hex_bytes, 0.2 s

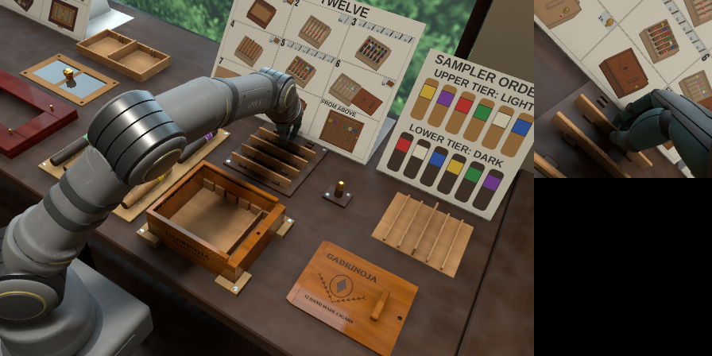R 93 635 754, 1 100 0, 53 0 85, 0, tips 13 33 104, 20 45 105, 6 45 105. Base. Camera 656, 6 71 71, 100 -8 0

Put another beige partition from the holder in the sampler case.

800800800800800800FFF800800800800800800800800800800800800
